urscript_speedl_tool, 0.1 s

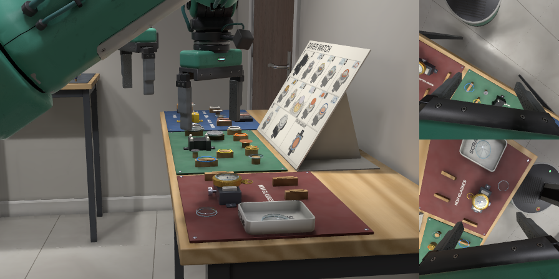R 3 178 918, 0 100 0, -72 0 -70, 110. L -154 146 1119, 0 100 0, -49 0 87, 110. Camera 329, 0 23 97, 100 0 0

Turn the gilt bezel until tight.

halt
